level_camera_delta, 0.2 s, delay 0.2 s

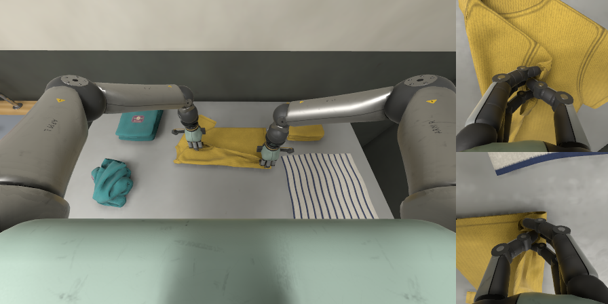R 181 716 356, 1 100 1, -2 1 -100, 0, tips 0 1 140, 23 -5 142, 0 15 149, -23 -3 142. L -155 716 450, 1 100 0, 1 0 100, 0, tips 0 -1 140, 23 4 141, 0 -15 148, -23 3 142. Base. Head 0 60. Camera 1548, 0 87 49, 100 0 0

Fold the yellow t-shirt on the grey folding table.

R500498498t500513492i500501499m500479492r500499498 L500492495500501501500t500487492i500500500m500519492r500502499 B500500500 E500499
